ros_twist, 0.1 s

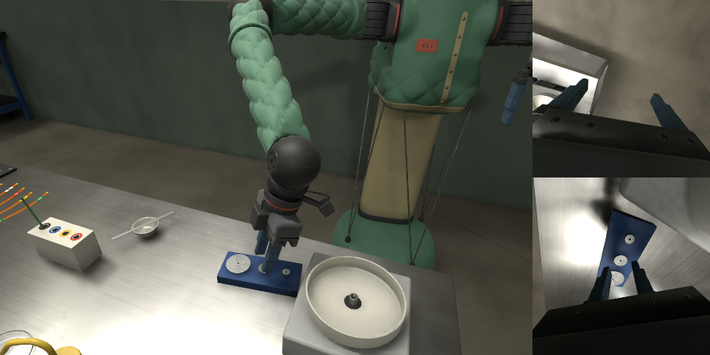R 983 -395 57, 14 -22 -97, 84 54 0, 36. L 772 66 299, 0 0 -100, 0 100 0, 110. Camera 1417 -276 524, -82 -21 -53, -25 97 -1

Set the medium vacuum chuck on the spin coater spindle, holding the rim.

right_twist: {linear: {x: -0.001, y: 0.001, z: -0.048}, angular: {x: 0.00, y: 0.00, z: 0.00}}
right_gripper: {position: 0.036}
left_twist: {linear: {x: 0.000, y: 0.000, z: 0.000}, angular: {x: 0.00, y: 0.00, z: 0.00}}
left_gripper: {position: 0.110}
